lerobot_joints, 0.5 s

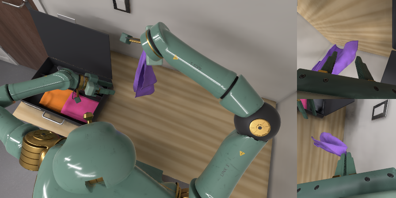R joints 140 13 -97 89 -100 85 -60, 497 41 1286, 51 26 -82, 76 33 57, 3. L joints 44 81 -52 128 114 -36 1, 422 206 1006, 38 -75 -55, 68 62 -38, 50. Torso joints 329. Base. Camera 76 -100 1838, 39 13 -91, 36 -93 2
{"right_j1.pos": 140.1, "right_j2.pos": 13.0, "right_j3.pos": -96.8, "right_j4.pos": 88.9, "right_j5.pos": -99.6, "right_j6.pos": 84.8, "right_j7.pos": -60.2, "right_grip.pos": 2, "left_j1.pos": 44.1, "left_j2.pos": 80.7, "left_j3.pos": -51.6, "left_j4.pos": 128.3, "left_j5.pos": 113.7, "left_j6.pos": -36.3, "left_j7.pos": 0.9, "left_grip.pos": 45, "t1.pos": 328.7, "forward.pos": 0.0, "left.pos": 0.0, "turn_left.pos": 0.0}

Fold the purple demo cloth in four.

{"right_j1.pos": 140.1, "right_j2.pos": 12.3, "right_j3.pos": -98.9, "right_j4.pos": 85.5, "right_j5.pos": -100.8, "right_j6.pos": 85.8, "right_j7.pos": -59.4, "right_grip.pos": 0, "left_j1.pos": 40.7, "left_j2.pos": 77.7, "left_j3.pos": -53.1, "left_j4.pos": 135.0, "left_j5.pos": 81.0, "left_j6.pos": -26.4, "left_j7.pos": 11.1, "left_grip.pos": 45, "t1.pos": 328.7, "forward.pos": 0.0, "left.pos": 0.0, "turn_left.pos": 0.0}
